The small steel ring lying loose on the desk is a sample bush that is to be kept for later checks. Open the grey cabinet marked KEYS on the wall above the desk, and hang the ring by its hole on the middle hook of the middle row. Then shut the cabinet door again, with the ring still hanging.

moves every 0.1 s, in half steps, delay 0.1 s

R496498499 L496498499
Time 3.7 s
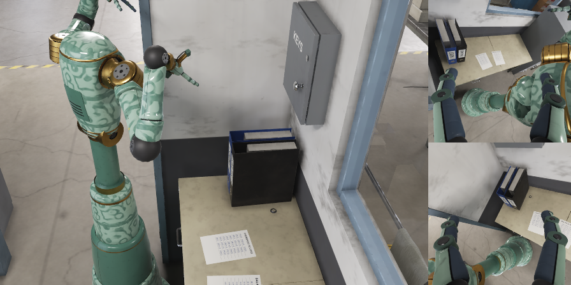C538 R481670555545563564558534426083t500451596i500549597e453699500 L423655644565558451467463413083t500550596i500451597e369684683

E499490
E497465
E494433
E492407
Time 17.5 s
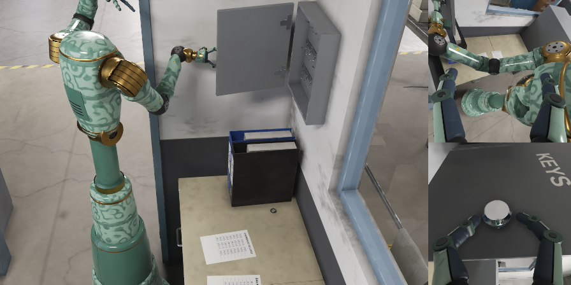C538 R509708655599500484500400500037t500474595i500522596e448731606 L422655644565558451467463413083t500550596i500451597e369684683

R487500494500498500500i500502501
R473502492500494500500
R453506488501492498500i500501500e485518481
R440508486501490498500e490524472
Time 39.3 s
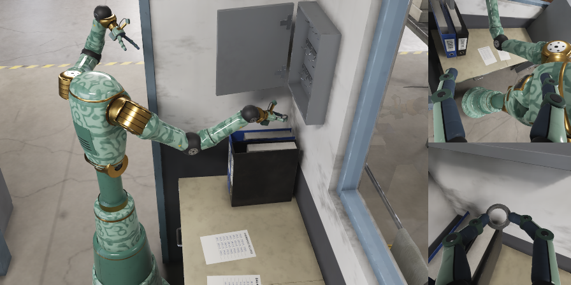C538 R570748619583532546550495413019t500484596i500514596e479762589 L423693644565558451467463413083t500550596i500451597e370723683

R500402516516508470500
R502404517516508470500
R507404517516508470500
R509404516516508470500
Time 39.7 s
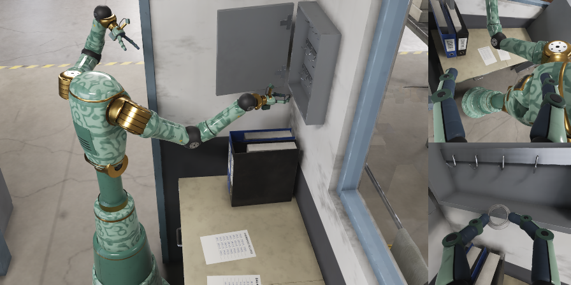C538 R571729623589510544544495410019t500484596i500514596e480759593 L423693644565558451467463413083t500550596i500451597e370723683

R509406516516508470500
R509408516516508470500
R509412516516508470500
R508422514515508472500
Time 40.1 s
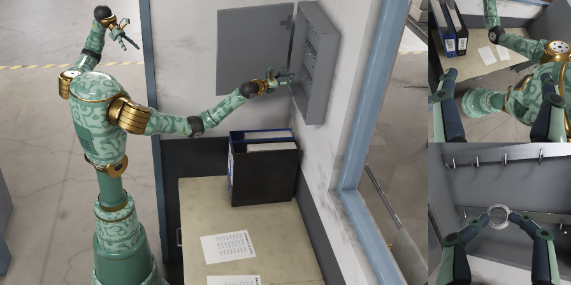C538 R574707627591482537537498407019t500484596i500514596e483748600 L423693644565558451467463413083t500550596i500451597e370722683

R507442508511506479500
R504460505508504486500
R502480501
hold
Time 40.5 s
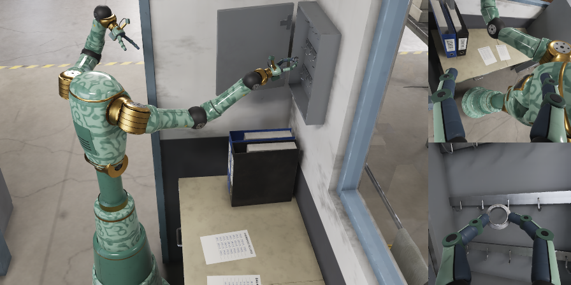C538 R575695630589467531533500406019t500484596i500514596e485742602 L423693644565558451467463413083t500550596i500451597e370722683

R497498496
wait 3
R497498496
hold
hold
R508500498
R522502498
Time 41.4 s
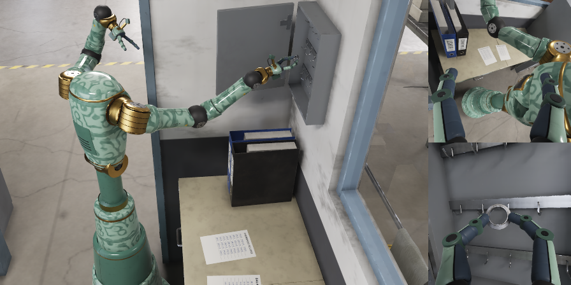C538 R576695630589467531533500406019t500484596i500514596e485742601 L422693644565558451467463413083t500550596i500451597e370722683

R537504499
R544504499
R539504499
R530504498
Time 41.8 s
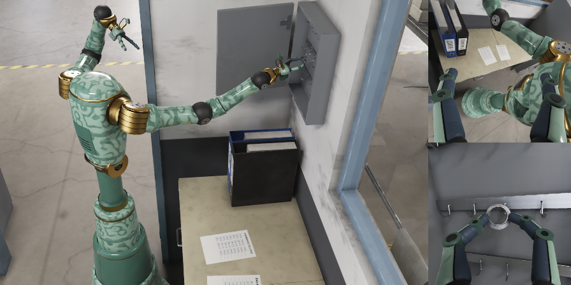C538 R584696630589467531533500406019t500484596i500514596e489736598 L423693644565558451467463413083t500550596i500451597e370722683

R521504500
R514506499
R510508499
R505508498
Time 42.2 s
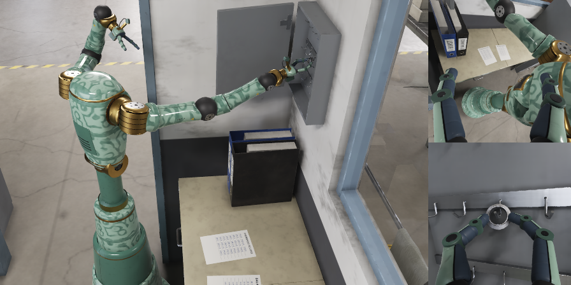C538 R589698630589467531533500406019t500484596i500514596e493729595 L423693644565558451467463413083t500550596i500451597e370722683

R499506497
R496504495
hold
R495500497
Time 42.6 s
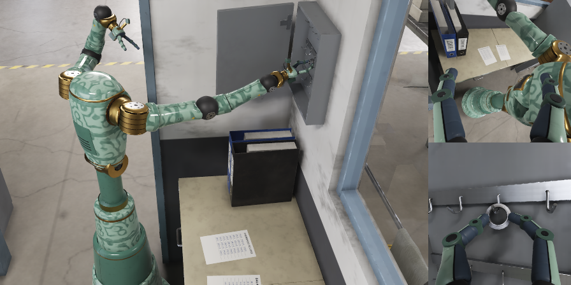C538 R590700631589467531533500406019t500484596i500514596e494727594 L423693644565558451467463413083t500550596i500451597e370722683

hold
hold
hold
hold
R493498496
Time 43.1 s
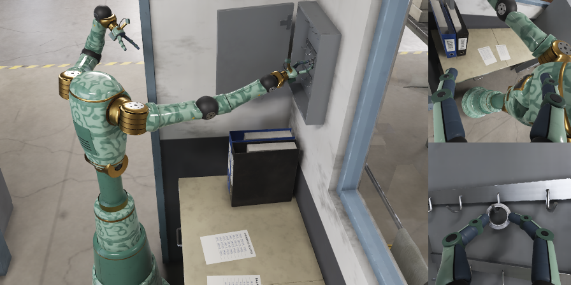C538 R590700631589467531533500406019t500484596i500514596e494727594 L423693644565558451467463413083t500550596i500451597e370722683

R491498495
hold
hold
hold
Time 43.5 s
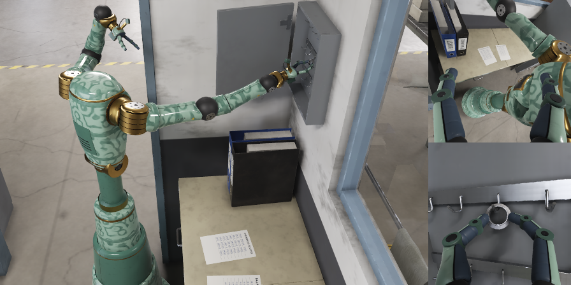C538 R590700630589467531533500406019t500484596i500514596e494728594 L423693644565558451467463413083t500550596i500451597e370722683

Rt500502499i500495498
Rt500501500i500499500
Rt500498500i500502500
Rt500496500i500505500
Rt500492500i500508500
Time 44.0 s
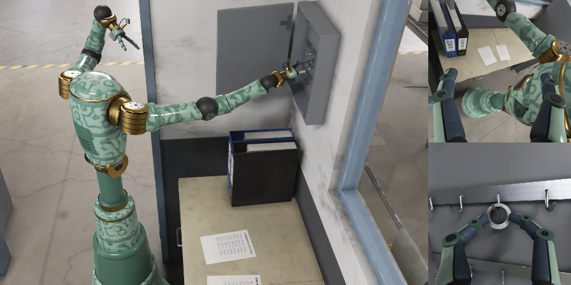C538 R590700630589467531533500406020t500483596i500514596e494728594 L423693644565558451467463413083t500550596i500451597e370722683

Rt500495500
Rt500497500i500505500
hold
R489496499
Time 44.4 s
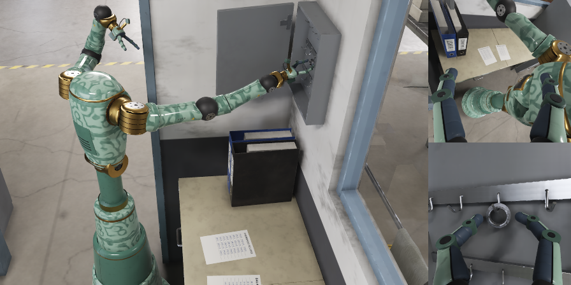C538 R590700630589467532533500406034t500477596i500522596e494728594 L423693644565558451467463413083t500550596i500451597e370722683

R480498496
R469500494
R456500492
R456502492
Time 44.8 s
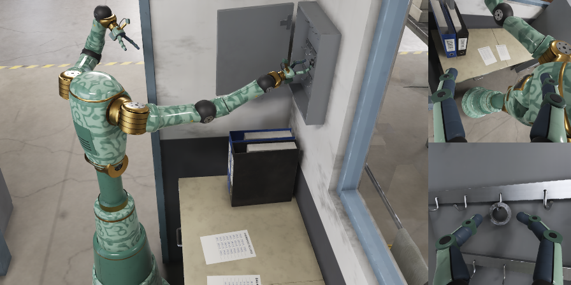C538 R587700630589467532533500406035t500477596i500523596e492733596 L423693644565558451467463413083t500550596i500451597e370722683

R464502492
R476500494
hold
hold
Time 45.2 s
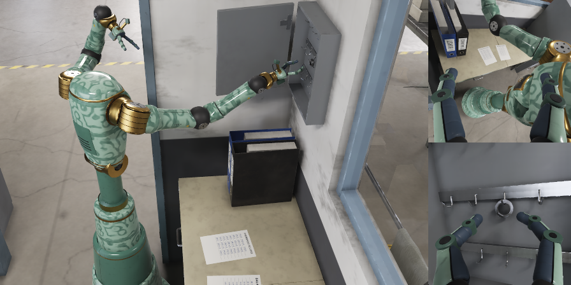C538 R580700629589467532533500406035t500477596i500523596e487742599 L422693644565558451467463413083t500550596i500451597e370722683

hold
hold
hold
R499496497
hold
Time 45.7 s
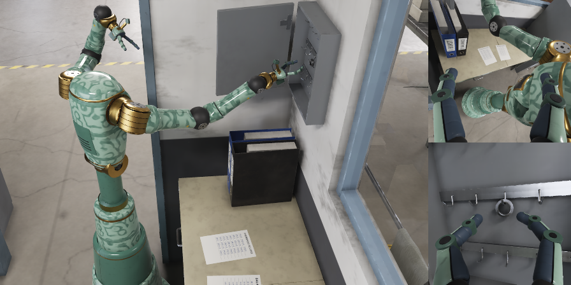C538 R580700629589467531533500406035t500477596i500523596e487742599 L423693644565558451467463413083t500550596i500451597e370722683

hold
hold
R481496497500496504500
R462492495498492508500
R436484492496486512500e482536499
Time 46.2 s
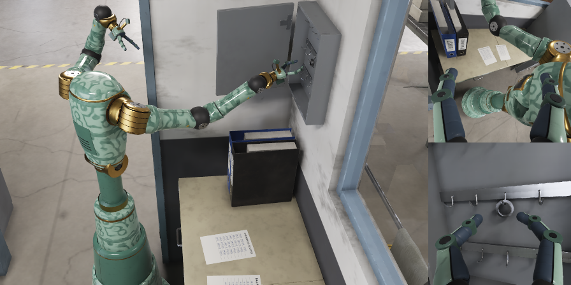C538 R579700629589468532534500406035t500477596i500523596e486743599 L423693644565558451467463413083t500550596i500451597e370722683

R414480487495484513500
R400478482494484515500
R394476481494486515500
R392476480494490515500
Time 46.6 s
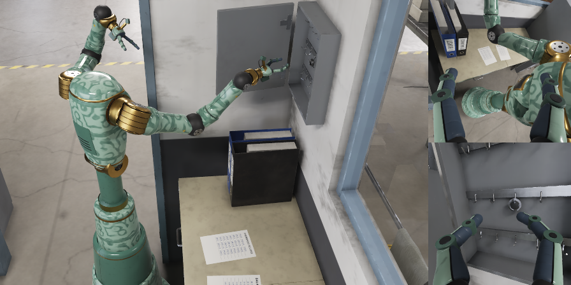C538 R560696627587480544545501411035t500477596i500523596e480752601 L422693644565558451467463413083t500550596i500451597e370722683

R393476478492494514500
R394476481493496512500
R393478483493498512500
R394478486493502510500
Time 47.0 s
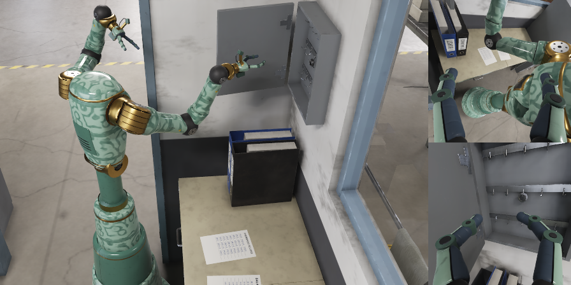C538 R540692624587489548549501413035t500477596i500523596e475753605 L422693644565558451467463413083t500550596i500451597e370722683

R394478490493506510500e478486529
R394480499493508510500
R395482509493512508500
R398482524494516506500
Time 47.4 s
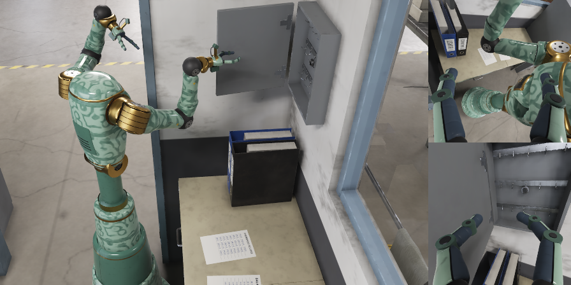C538 R517688623589498546546500411035t500477596i500523596e470750612 L422693644565558451467463413083t500550596i500451597e370722683

R402484538494520506500
R416488554494524506500e459484530
R431492567495526504500e465488522
R451496578497528501500
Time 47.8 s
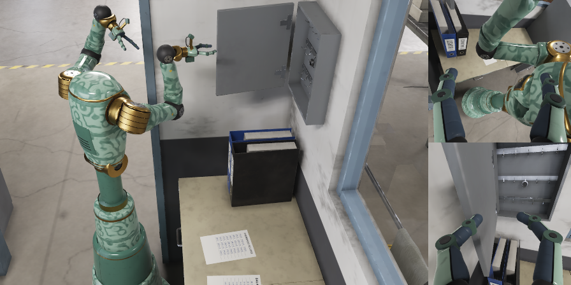C538 R495685633595505530531497405035t500477596i500523596e459745621 L422693644565558451467463413083t500550596i500451597e370722683

R470500584499528497500
R495502581500528496500
R515504574502526496500e500478509
R530506557505520496500e524474502
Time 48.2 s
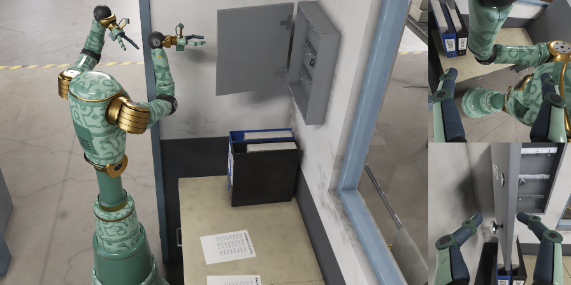C538 R490685651599503510510496401035t500477596i500523596e455741624 L422693644565558451467463413083t500550596i500451597e370722683

R543508537506516497500e534478496
R551506512505512498500
R551502489504508497500
R550500466
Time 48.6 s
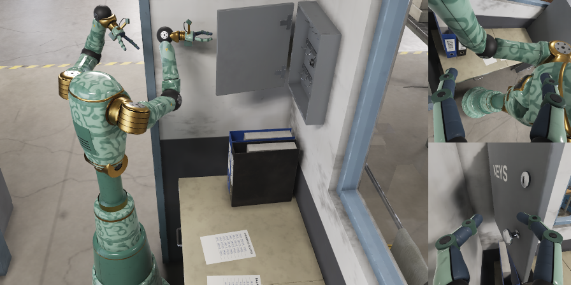C538 R500687658600501499499500400035t500477596i500523596e461738622 L422693644565558451467463413083t500550596i500451597e370722683

R548500449
R547500430500496500500
R547500418
R547500409500496500500
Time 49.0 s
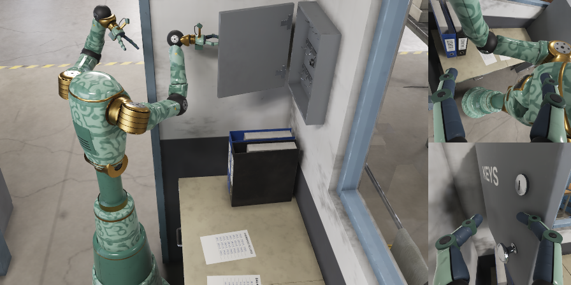C538 R509687649600500499499500400035t500477596i500523596e466742619 L422693644565558451467463413083t500550596i500451597e370722683

R548498408500496500500
R553498411500496500500
R557500415500496500500
R564500419500496500500
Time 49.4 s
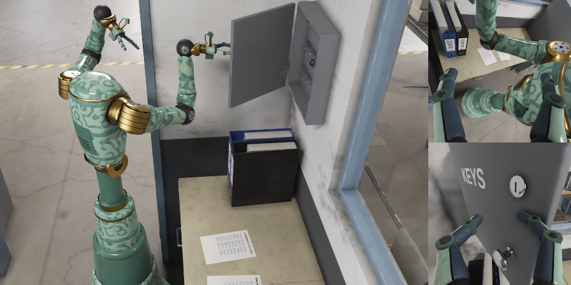C538 R521687628600500502502500400035t500477596i500523596e475747609 L422693644565558451467463413083t500550596i500451597e370723683

R571500425500496500500
R577498430502496501500e540500456
R582498437502496501500e541494454
R586500447500496500500
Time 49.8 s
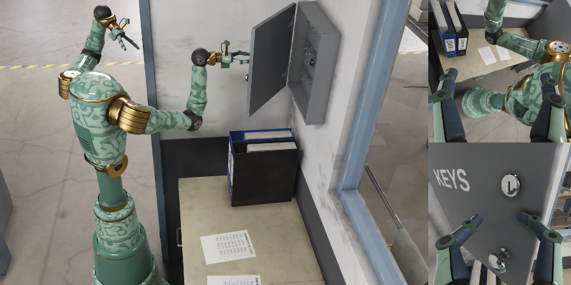C538 R534687615600500505505500400035t500477596i500523596e481748603 L422693644565558451467463413083t500550596i500451597e370722683

R589500453500496500500
R590498460500496500500
R590498469500496500500
R583500477501496498500
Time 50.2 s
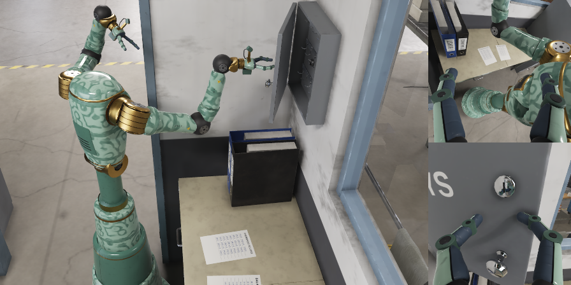C538 R556687604600501508508500400035t500477596i500523596e490743593 L423693644565558451467463413083t500550596i500451597e370723683

R575500484501496498500
R562498490e520472479
R551498494500498500500
R540498497
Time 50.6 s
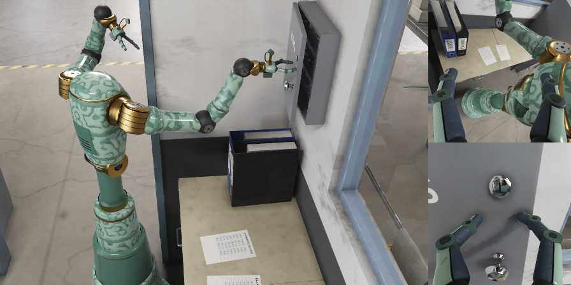C538 R572687602599500511511500401035t500477596i500523596e494738588 L423693644565558451467463413083t500550596i500451597e370722683

R530498500500498500500
R519498499
R510498499
R503498499
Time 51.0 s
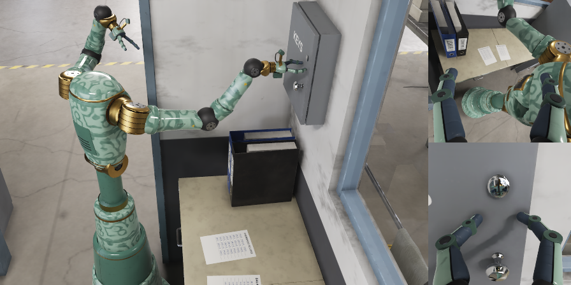C538 R578687602599500512512501401035t500477596i500523596e495735588 L423693644565558451467463413083t500550596i500451597e370722683

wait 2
R496498498
hold
R492500498t500488500i500512500
R481502497
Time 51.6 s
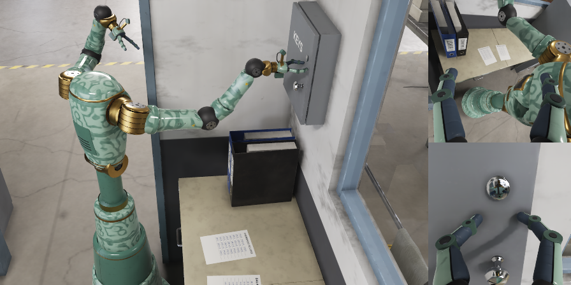C538 R579687602599500512512500401036t500476596i500523596e495734588 L423693644565558451467463413083t500550596i500451597e370722683

R464506494i500510500
R446508491
R432512491
R426514489
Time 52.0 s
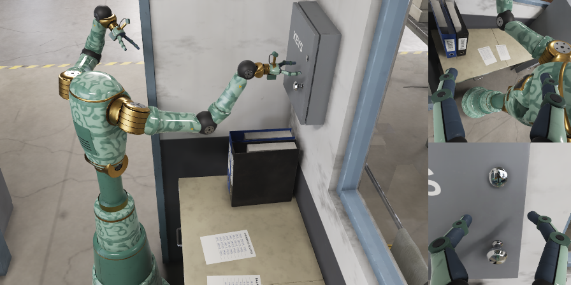C538 R571689601599500512512500401059t500465596i500535597e494740588 L423693644565558451467463413083t500550596i500451597e370722683

R426514489
R430514491
R441512491e485530499
R458508493
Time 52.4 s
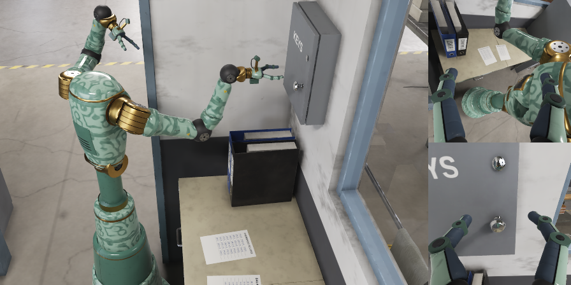C538 R556692600599500512512500401059t500465596i500535597e489749589 L423693644565558451467463413083t500550596i500451597e370722683

R476504494
R488500496
hold
hold
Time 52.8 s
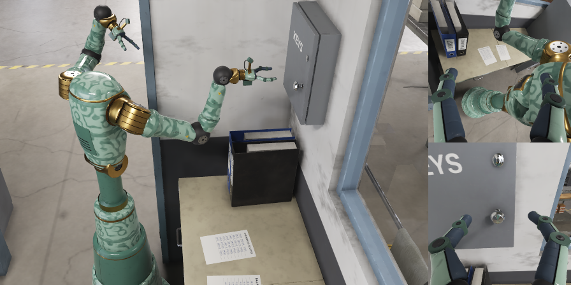C538 R552693599599500512512500401059t500465596i500535597e487752589 L423693644565558451467463413083t500550596i500451597e370723683

hold
hold
hold
hold
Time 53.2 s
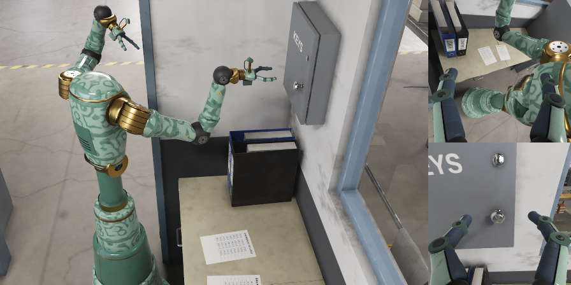C538 R552693599599500512512500401059t500465596i500535597e487752589 L423693644565558451467463413083t500550596i500451597e370723683

hold
hold
hold
hold
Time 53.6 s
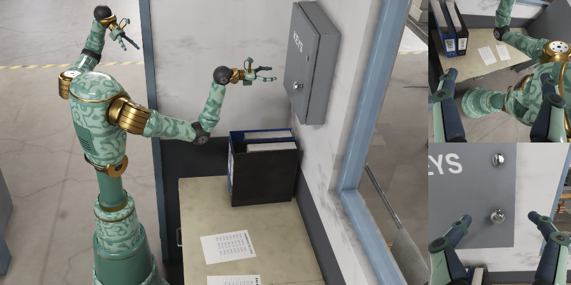C538 R552693599599500512512500401059t500465596i500535597e487752589 L423693644565558451467463413083t500550596i500451597e370723683

done
